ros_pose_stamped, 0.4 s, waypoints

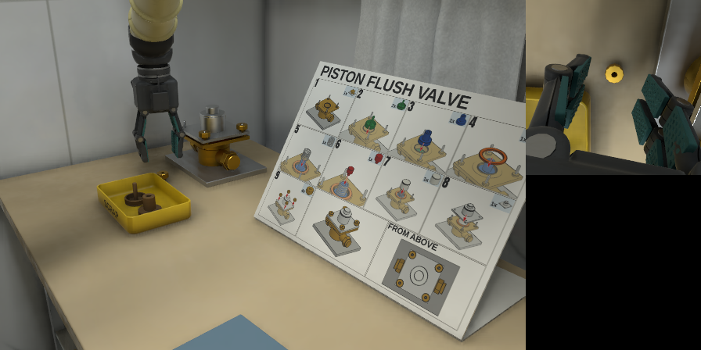R 727 226 68, 0 0 -100, 98 -20 0, 57. Camera 333 -757 437, 51 77 -38, 83 -55 0
pose: {position: {x: 0.7275, y: 0.2258, z: 0.0683}, orientation: {x: 0.776, y: 0.631, z: -0.002, w: 0.001}}
gripper: {position: 0.0573}

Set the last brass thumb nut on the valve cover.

pose: {position: {x: 0.7281, y: 0.2253, z: 0.0222}, orientation: {x: 0.778, y: 0.629, z: 0.000, w: -0.001}}
gripper: {position: 0.0343}
